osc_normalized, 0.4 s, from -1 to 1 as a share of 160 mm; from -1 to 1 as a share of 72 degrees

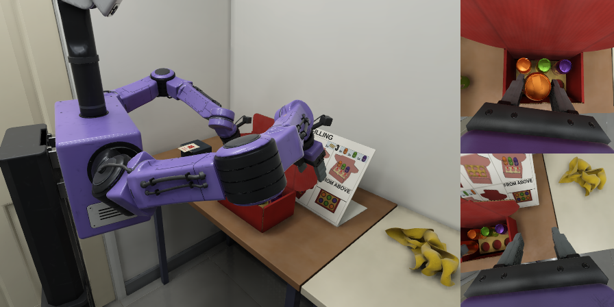R 580 -228 1134, 49 10 -87, 20 -98 0, 58. L 527 54 1044, 49 4 -87, 8 -100 -1, 52. Base. Camera 10 -817 1565, 42 80 -43, 89 -46 1

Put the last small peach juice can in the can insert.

[0.000, 0.000, 0.000, 0.000, 0.000, 0.000, -0.23, 0.028, -0.436, -0.015, 0.004, -0.003, 0.027, 0.10, 0.000, 0.000, 0.000]
